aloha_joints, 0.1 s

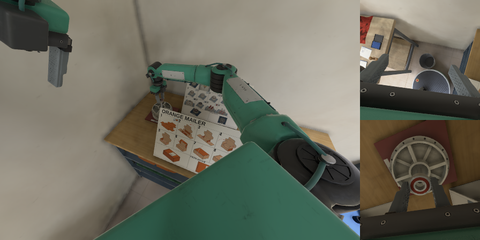R joints 85 28 -95 60 -91 81 4, 756 -248 152, 0 -1 -100, 47 -88 1, 38. L joints 151 15 -106 106 134 -115 -66, 379 99 589, 10 59 -80, 64 -66 -40, 110. Torso joints 776. Base. Head -30 49. Camera 124 -40 684, 57 -33 -75, -50 -87 0
[2.643, 0.263, -1.845, 1.854, 2.335, -2.007, -1.157, 1.00, 1.475, 0.495, -1.652, 1.047, -1.590, 1.416, 0.068, 0.35, 0.776, 0.000, 0.000, 0.000, -0.520, 0.851]

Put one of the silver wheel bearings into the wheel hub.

[2.644, 0.263, -1.845, 1.854, 2.335, -2.007, -1.157, 1.00, 1.472, 0.493, -1.652, 1.045, -1.591, 1.413, 0.068, 0.26, 0.776, 0.000, 0.000, 0.000, -0.518, 0.851]
